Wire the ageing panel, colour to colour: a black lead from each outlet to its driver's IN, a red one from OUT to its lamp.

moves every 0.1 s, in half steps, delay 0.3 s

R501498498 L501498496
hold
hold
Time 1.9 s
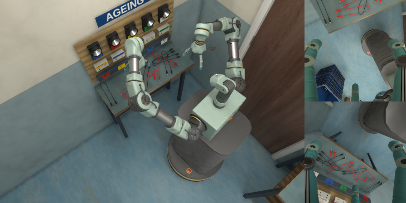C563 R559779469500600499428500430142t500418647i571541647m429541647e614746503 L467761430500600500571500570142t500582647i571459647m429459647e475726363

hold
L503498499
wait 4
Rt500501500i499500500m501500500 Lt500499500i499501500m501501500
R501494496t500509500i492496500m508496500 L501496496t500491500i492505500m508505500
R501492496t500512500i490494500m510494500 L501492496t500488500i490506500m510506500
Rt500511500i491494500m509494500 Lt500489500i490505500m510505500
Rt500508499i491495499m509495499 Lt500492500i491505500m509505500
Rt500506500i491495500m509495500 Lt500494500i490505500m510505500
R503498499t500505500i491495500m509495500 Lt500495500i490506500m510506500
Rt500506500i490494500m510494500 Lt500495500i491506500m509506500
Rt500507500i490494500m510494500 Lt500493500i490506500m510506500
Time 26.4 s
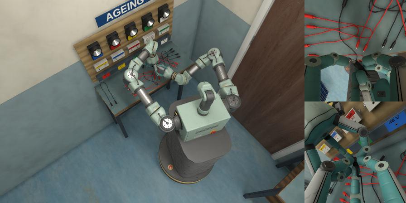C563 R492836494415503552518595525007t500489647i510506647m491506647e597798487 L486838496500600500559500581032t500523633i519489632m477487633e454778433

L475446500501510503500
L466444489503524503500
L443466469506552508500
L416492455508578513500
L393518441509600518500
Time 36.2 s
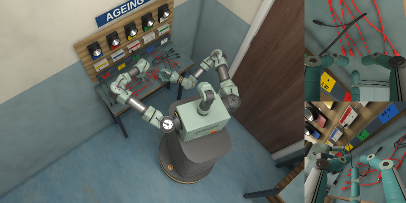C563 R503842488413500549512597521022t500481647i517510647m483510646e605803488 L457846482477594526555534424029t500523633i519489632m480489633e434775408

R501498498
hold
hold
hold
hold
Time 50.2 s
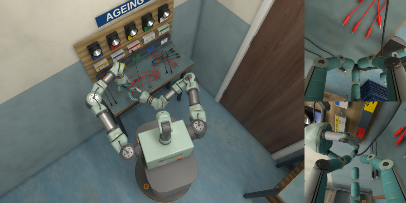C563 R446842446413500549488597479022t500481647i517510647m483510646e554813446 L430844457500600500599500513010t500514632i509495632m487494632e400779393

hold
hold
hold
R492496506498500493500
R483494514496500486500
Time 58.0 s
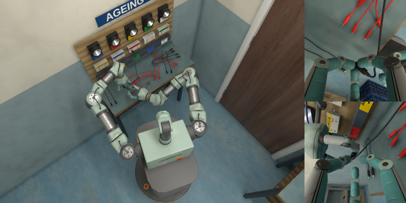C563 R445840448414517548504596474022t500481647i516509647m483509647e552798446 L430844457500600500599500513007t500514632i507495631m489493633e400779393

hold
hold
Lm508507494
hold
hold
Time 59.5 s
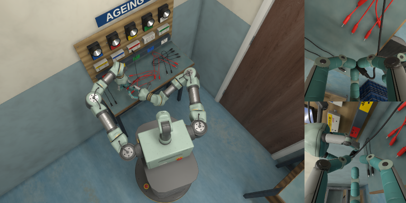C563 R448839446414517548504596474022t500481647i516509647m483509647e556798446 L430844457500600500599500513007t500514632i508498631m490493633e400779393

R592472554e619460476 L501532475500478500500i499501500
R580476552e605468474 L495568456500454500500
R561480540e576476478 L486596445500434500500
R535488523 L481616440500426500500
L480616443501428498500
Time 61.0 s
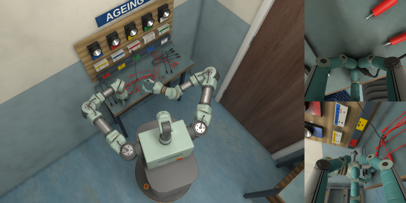C563 R472833456414517548504596474022t500481647i516509647m483509647e583791441 L427875444500600501576499566006t500514632i507499630m490493633e388799387

hold
hold
R499498497
hold
hold
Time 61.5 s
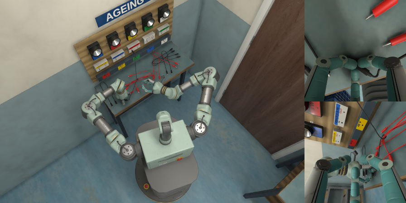C563 R472833456414517548504596474022t500481647i516509647m483509647e583791441 L427875444500600501576499566006t500514632i507499630m489494633e388799387

R499496497
Lt500496497i501499502m505505496
L499498496t500499499i500500501m501501499
L499496496t500501500i501499500m499499500
Lt500503500i503499500m498499500
L501492498t500504500i504498500m497498500
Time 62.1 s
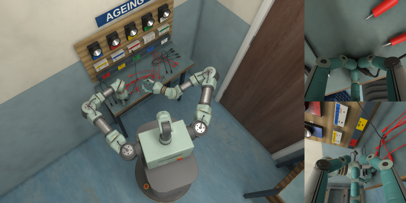C563 R471833456414517548504596473022t500481647i516509647m483509647e583791441 L427875444500600501576499565006t500514632i507498630m489494633e388799387

L501484498t500506500i508495501m494497500
L501470498t500508500i510493502m492496499
L501448498t500505500i508493502
L501436498t500502500i505495502m497498500
L501440498
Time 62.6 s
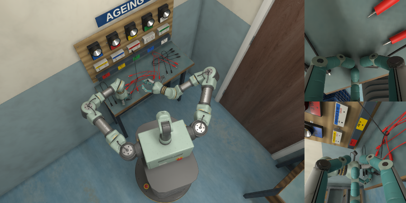C563 R471833456414517548504596473022t500481647i516509647m483509647e583790441 L427873443500600501576500565021t500521632i514494631m483490633e387798387

L501456498
Li501499500
hold
R501498498
hold
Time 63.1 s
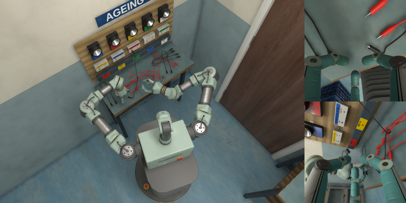C563 R471833456414517548504596474022t500481647i516509647m483509647e583790441 L427864443500600501576500565029t500523632i519489632m480488633e387792386

hold
L510502503500510500500
L518508510500524500500
L533520521499546502500
L542528528499564502500
L547536530497570501500
L542538526498562499500
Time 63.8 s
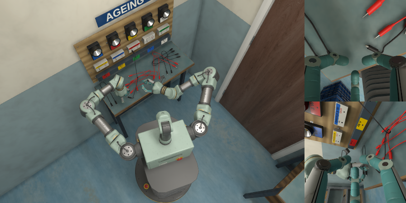C563 R471833456414517548504596474022t500481647i516509647m483509647e583791441 L429864444500600501581500559030t500523632i520489632m480488633e389792388

L530536518500542500500
L515534507
L504528499502508501500
L501520498t500496500i497502500m504503500
L501512498t500495500i496502500
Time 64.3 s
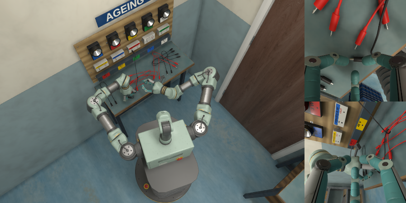C563 R472833456414517548504596473022t500481647i516509647m483509647e583791441 L437872450499600499598501521030t500523632i520489632m480488633e397796395

Lt500495500i496502500m505503499
L499504497t500496500i496502500m505503499
Lt500497500i496502500
Lt500496500i496502500m499500500
Lt500501500i496503500
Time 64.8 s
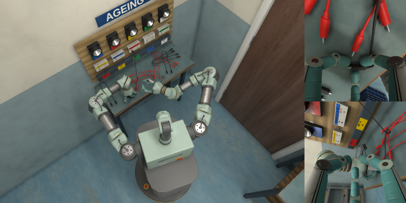C563 R472833456414517548504596474022t500481647i516509647m483509647e583790441 L437876450499600500598501519020t500518632i516491632m484491633e397798395

Li498501500
Lt500499499i498501498m504502498
Lt500496498i496502497m507504497
Lt500494497i494503495m509505495
Lm508504496
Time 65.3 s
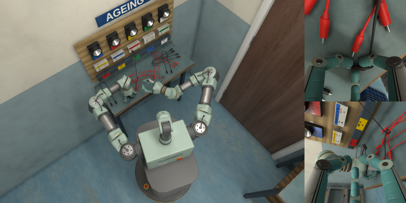C563 R472833456414517548504596474022t500481647i516509647m483509647e583791441 L437876451499600500598501519016t500517632i512493633m484492632e397798395

hold
L501490496i495502497
L501480496
L501454498i494502497
R497498497 L497430501501502498500t500497499
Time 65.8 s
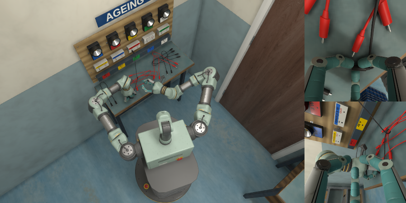C563 R472833456414517548504596474022t500481647i516509647m483509647e583791441 L437876450499600500598501519012t500515631i511495631m487493632e397798395

R488502492501500503500 L491398508501504498500m508504496
R471508485503498505500 L486380512500506500500
R444520472503498511500 L479374521500506500500
R418530462505500516500 L476386524500506500500
R399536454507500519500e383596524 L476416524
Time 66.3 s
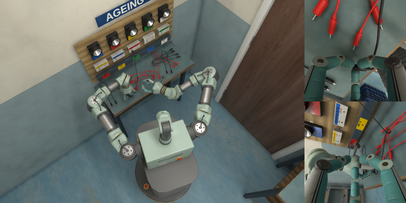C563 R471834456414516548503596474022t500481647i516509647m483509647e581792442 L436864451500600500598500518010t500513631i511496631m487493632e397789394

R397536455506500521500e380596515 L479446519500504500500
R416528461505500516500e406578506 L486472510
R442520471503500511500
R470506482502500507500
hold
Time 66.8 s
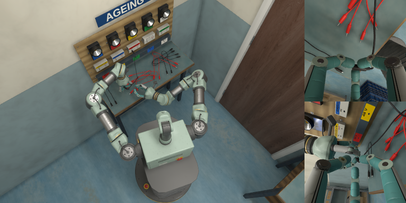C563 R452840448412504548492597477022t500481647i516509647m483509647e560810446 L432845456500600500599500514010t500513631i511496631m487493632e400779393

hold
hold
hold
hold
hold
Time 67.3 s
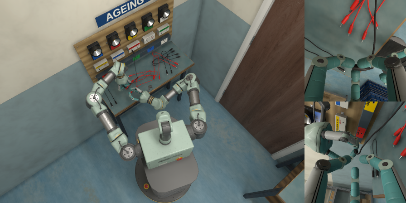C563 R447842446412500548488597478022t500481647i516509647m483509647e555814446 L431844457500600500599500514010t500513631i511496631m487493632e400779393

R503498499
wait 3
Rt500496500i503502500m497502500
Rt500495500i504502500m496502500
Rm497502500
hold
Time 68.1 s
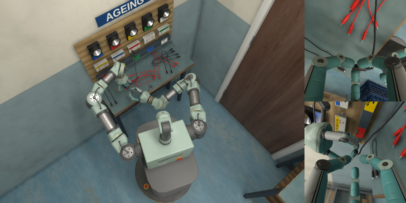C563 R447842446412500548488597478023t500480647i517510647m483510647e556814446 L431844457500600500599500514010t500513631i511496631m487493632e400779393

R500496500i501501500
R492496504499502502500
R482496511497504503500
R468498521492506504500
R460500527490506505500
R458500527492506504500
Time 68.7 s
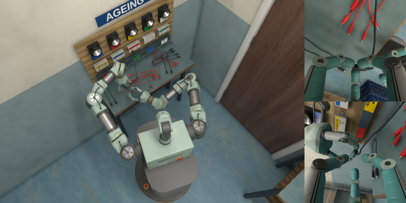C563 R446842446413500549488597478031t500476647i520512647m480511647e555815446 L431844457500600500599500514010t500513631i511496631m487493632e400779393

R462498522
R470496516
R480496510
R488496505
Re494494500
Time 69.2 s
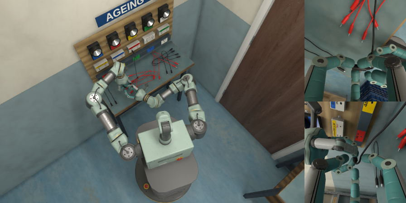C563 R438842452415500552484595474031t500476647i520512647m480511647e548816446 L431844457500600500599500514010t500513631i511496631m487493632e400779393

Rm499500500
Rt500505500i496497500m503497500
Rt500506500i495497500m504497500
Rt500506500i495497500
Rt500506500i495497500m505496500
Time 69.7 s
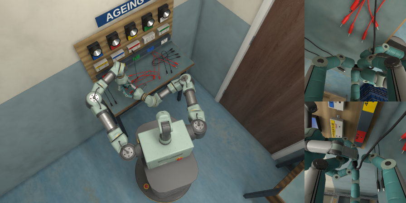C563 R436842453415500552484595474031t500476647i520512647m480512647e547815446 L431844457500600500599500514010t500513631i511496631m487493632e400778393

Rt500506500i495497500m505496500 Lm507505495
Rt500506499i495497499m505495499
Rt500507499i494497499m505494499
Rt500506499i495497499m505494499
Rt500501499i495497499m504495499
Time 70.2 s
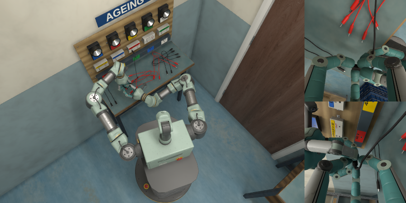C563 R436842453415500552484595474015t500486647i513507647m486511648e547815446 L431844457500600500599500514010t500513631i511496631m488493632e400779393

Rt500503499i498498499m501497499
Rt500507497i493495496m505494497
Rt500511495i489493493m509492494
Rt500512494i487492492m511491493
Lt500497498m506505496
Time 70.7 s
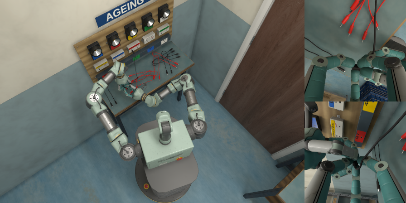C563 R436842453415500552484595474009t500488648i511507648m490508647e547815446 L431844457500600500599500514010t500513631i511497631m488493632e400779393

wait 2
Lt500499499i497500498m503502498
Lt500500501i499500500m501500500
Lt500502500i501499500m499499500
Lt500503500i502499500m498499500
Lt500505500i503498500m497499500
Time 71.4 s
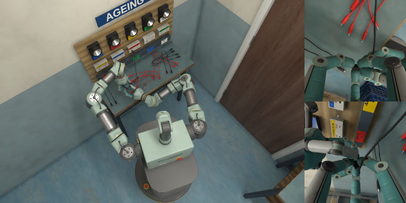C563 R436842453415500552484595474007t500489647i509507647m491508646e547815446 L431844457500600500599500514011t500513631i512496631m487492632e400779393

Lt500508501i507495500m494497500
R501498498 Lt500509502i506494501
Lt500509502
Lt500507502i502497501
Lt500506502
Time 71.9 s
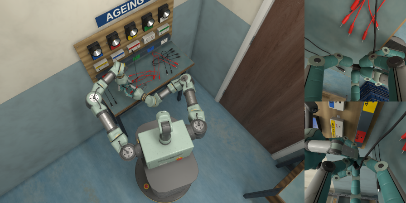C563 R436842453415500552484595474007t500489647i509507647m491507646e547815446 L431844457500600500599500514021t500518631i516493631m483490632e400779393

Li501499501
Lt500501501
L496496499
L491494501t500498501
L486482504
L485468502t500497500
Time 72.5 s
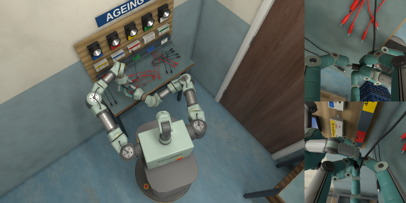C563 R436842453415500552484595474007t500489647i509507647m491507646e546815446 L431844457500600500599500514032t500527633i520489633m480489632e400779393

L485452493t500497499
L490442480
L473452466t500498499
L445478455
R496498501501502498500 L410508445
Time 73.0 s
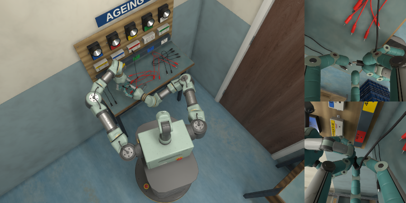C563 R436842453415500552484595474007t500489647i509506647m491507646e546815446 L428839457500600500599500514030t500524633i520489633m480489632e400775391

R484502505503506497500 L388528436
R462506513509514492500 L381542425
R438512524514524488500 L382552417
R414516534521536481500e377520470 L389560413
R394520544526544479500e347524452 L397566415
